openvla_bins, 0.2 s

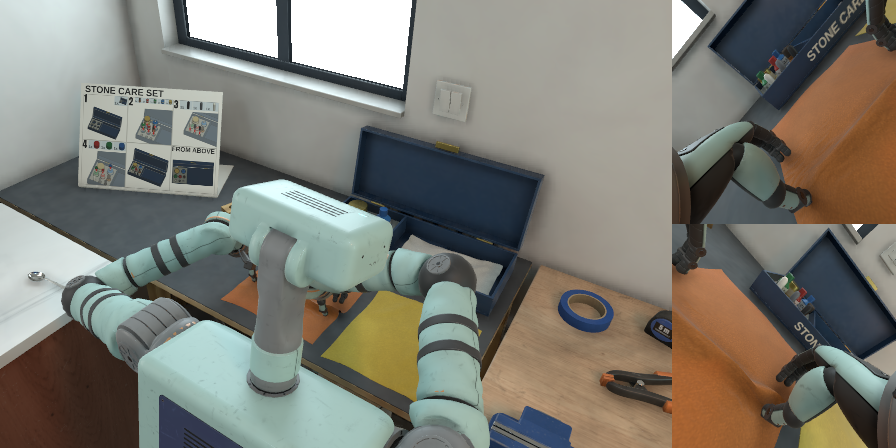R -9 180 1195, 3 77 63, 57 -53 63, 33, tips 13 15 104, 18 59 105, 3 64 105. L -172 108 1288, 3 77 63, -57 53 -62, 45, tips 12 -5 104, 17 -63 106, 4 -64 105. Base. Camera 849, 3 -82 -57

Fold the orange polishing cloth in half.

129 128 129 128 128 128 100 127 115 131 128 132 130 128 127 130 129 127 129 128 128 128 100 129 116 127 128 132 126 128 129 127 128 128 128
